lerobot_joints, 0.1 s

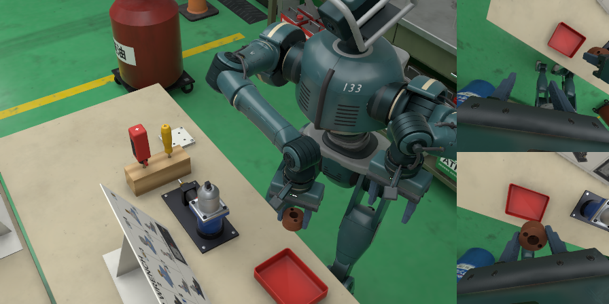R joints 111 -8 -102 69 -65 85 -122, 432 119 233, 0 -1 -100, 28 -96 1, 49. L joints 129 63 -99 108 117 -111 48, 367 303 351, -4 0 -100, -1 -100 0, 66. Torso joints 403. Base. Camera 1116 508 1163, -56 -48 -68, -65 76 -1
{"right_j1.pos": 111.0, "right_j2.pos": -8.5, "right_j3.pos": -101.8, "right_j4.pos": 69.3, "right_j5.pos": -65.1, "right_j6.pos": 84.7, "right_j7.pos": -122.0, "right_grip.pos": 44, "left_j1.pos": 128.6, "left_j2.pos": 63.5, "left_j3.pos": -98.5, "left_j4.pos": 108.1, "left_j5.pos": 117.2, "left_j6.pos": -110.7, "left_j7.pos": 47.9, "left_grip.pos": 60, "t1.pos": 402.9, "forward.pos": 0.0, "left.pos": 0.0, "turn_left.pos": 0.0}

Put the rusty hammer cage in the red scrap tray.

{"right_j1.pos": 111.0, "right_j2.pos": -8.2, "right_j3.pos": -101.6, "right_j4.pos": 69.5, "right_j5.pos": -65.1, "right_j6.pos": 84.7, "right_j7.pos": -122.0, "right_grip.pos": 31, "left_j1.pos": 128.6, "left_j2.pos": 63.2, "left_j3.pos": -98.6, "left_j4.pos": 108.1, "left_j5.pos": 117.2, "left_j6.pos": -110.7, "left_j7.pos": 48.0, "left_grip.pos": 60, "t1.pos": 403.0, "forward.pos": -2.6, "left.pos": 4.8, "turn_left.pos": 0.5}
